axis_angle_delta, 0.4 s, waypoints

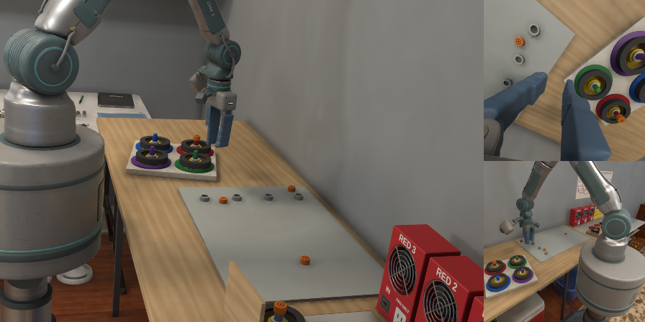R 490 236 135, 0 1 -100, -34 94 1, 31. Base. Camera 40 -1373 676, 30 89 -33, 95 -28 11

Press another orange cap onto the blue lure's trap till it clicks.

position: -0.1 -10.2 -1.4; rotation: -0.43 -0.15 -0.89 1.8
